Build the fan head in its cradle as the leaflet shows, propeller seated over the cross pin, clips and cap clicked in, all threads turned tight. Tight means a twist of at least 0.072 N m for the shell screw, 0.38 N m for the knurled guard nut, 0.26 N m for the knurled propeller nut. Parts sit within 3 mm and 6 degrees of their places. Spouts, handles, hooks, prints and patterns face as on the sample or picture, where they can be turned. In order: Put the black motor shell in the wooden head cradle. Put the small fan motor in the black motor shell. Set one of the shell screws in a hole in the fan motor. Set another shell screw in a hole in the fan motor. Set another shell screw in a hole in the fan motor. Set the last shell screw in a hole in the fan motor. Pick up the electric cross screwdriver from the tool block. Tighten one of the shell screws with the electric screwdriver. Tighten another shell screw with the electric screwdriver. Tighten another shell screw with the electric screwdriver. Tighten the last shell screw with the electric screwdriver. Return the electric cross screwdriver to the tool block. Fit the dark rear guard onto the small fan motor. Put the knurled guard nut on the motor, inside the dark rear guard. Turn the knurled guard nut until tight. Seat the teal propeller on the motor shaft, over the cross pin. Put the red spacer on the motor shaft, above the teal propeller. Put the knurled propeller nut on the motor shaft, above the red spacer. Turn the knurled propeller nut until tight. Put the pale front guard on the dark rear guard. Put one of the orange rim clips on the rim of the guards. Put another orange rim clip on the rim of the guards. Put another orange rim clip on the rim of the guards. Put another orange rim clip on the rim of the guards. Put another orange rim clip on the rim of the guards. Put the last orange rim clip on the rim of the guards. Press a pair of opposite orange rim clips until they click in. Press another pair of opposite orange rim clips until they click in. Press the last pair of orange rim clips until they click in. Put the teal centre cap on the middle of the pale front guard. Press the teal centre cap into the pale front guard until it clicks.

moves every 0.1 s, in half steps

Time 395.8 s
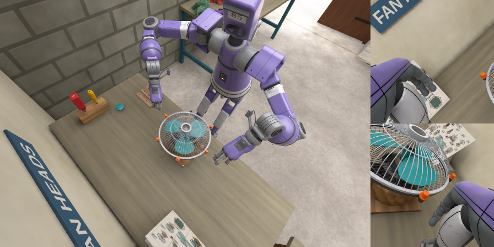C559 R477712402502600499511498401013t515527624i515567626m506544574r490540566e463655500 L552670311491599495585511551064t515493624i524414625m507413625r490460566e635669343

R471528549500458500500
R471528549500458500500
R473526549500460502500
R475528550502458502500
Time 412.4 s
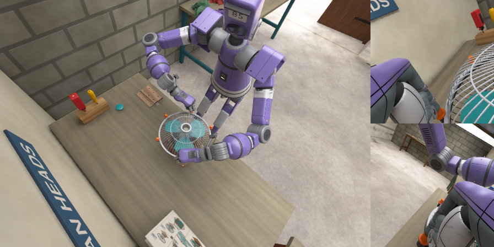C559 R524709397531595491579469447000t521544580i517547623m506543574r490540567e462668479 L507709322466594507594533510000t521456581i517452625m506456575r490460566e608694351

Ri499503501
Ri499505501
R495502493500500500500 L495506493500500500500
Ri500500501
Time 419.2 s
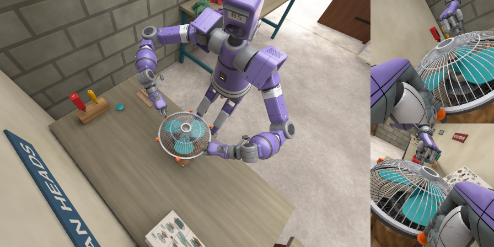C559 R487709386523595479545471415000t521544580i518548625m506543574r490540567e462663488 L543709332474595516594529480000t521456581i517453624m506456575r490460566e638689355

R500516502 L500518500
R500522502 L500522500
R500524500 L500524500
R502526500i499500500 L500526500
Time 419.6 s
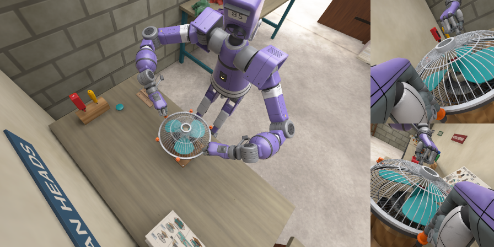C559 R487710386523595478544470415000t521544580i518548625m506543574r490540567e462663488 L544709332473595516593530480000t521456581i517452624m506456575r490460566e637689356

Li500499500
Li500499500
Li500498501
Li500499500
R500528500 L500528500
R500530500 L500530500i499497501
R500532500 L500534500
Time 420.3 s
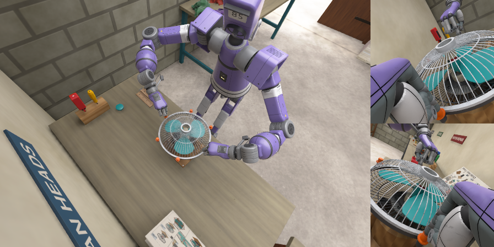C559 R487710386523595478544470416000t521544580i517548624m506543574r490540567e462664488 L544709332472595516593530480000t521456581i517453624m506456575r490460566e638689356

R500536500 L498536500
R500538500 L498540500i500498500
Li500499500
R500540500 L498542500
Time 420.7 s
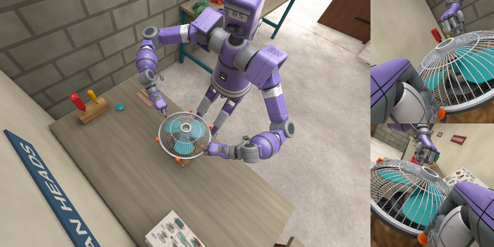C559 R487710386523595477544469416000t521544580i517548625m506543574r490540567e462664488 L544709332472595515593531480000t521456581i517451625m506456575r490460566e638689356

Li499496501
Li500501500
Li499496502
Li500501500
R500532500 L496534501i500501500
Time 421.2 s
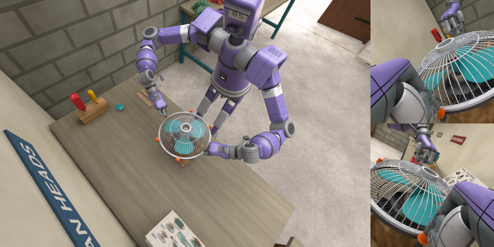C559 R487710386523595477544469416000t521544580i517548624m506543574r490540567e462664488 L544709332472595516593531480000t521456581i517451625m506456575r490460566e638689356

R500516500 L494518501
R500498498 L496500501501502494500i500502500
R499476496 L498478502
R488460473500506502500 L510462525500510498500
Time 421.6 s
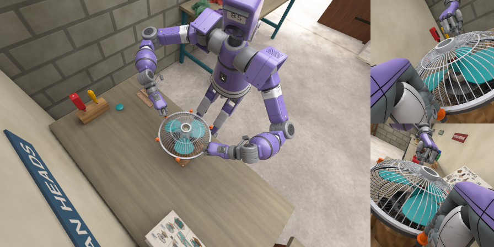C559 R487709386523595480544471415000t521544580i517548625m506543574r490540567e461663488 L544709332474595516594529480000t521456581i517452625m506456575r490460566e638689355

R473458439500516500500e493478453 L529458560500524500500
R464474408500522500500e495484424 L538474593502536500500
R467488390500524500500e501488409 L534488608502540500500
R475500384500526500500 L523498614502540500500
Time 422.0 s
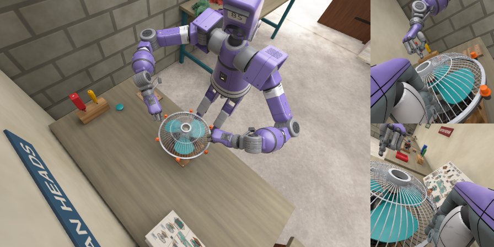C559 R481701372520595477535471411000t521544580i517548625m506543574r490540567e461660475 L549701346477595520589529464000t521456581i517453624m506456575r490460566e643686356

R485512385500526500500 L513510617502540500500
R494528404500522500500 L505524602502536500500
R497544438500514502500 L502542564502526500500
R498550470500510502500 L501546532502514500500
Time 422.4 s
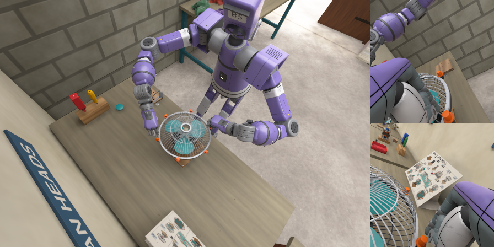C559 R478705350516595475520472406000t521544580i517548625m506543574r490540567e464661458 L552705368483595526576529441000t521456581i517453624m506456575r490460566e643689359

R499540492 L502534512
R500526500498502500500 L500520502
R500520502 L500516500
R500526502i500499500 L500516498500500498500i500498501
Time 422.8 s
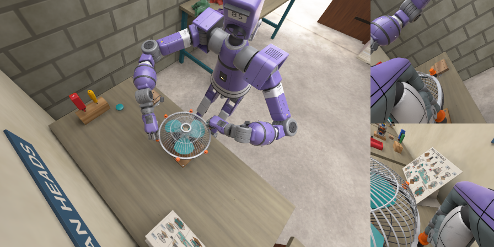C559 R478710349515595473518471406000t521544580i517549625m506543574r490540567e465663457 L552709370484595527574530440000t521456581i517453624m506456575r490460566e643690360

R500528502 L500518498
R500530502 L500520498
hold
Ri500499500
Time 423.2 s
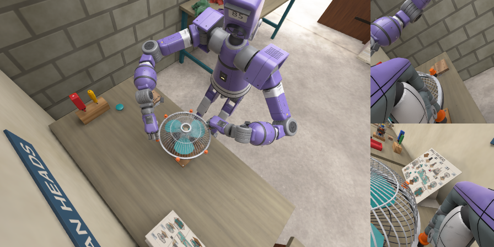C559 R478710349515595472518469407000t521544580i517548625m506543574r490540567e465664457 L552709370483595526574530440000t521456581i518453624m506456575r490460566e643690360

hold
Li499498501
R501530504 L500522498
R501534504 L498526498
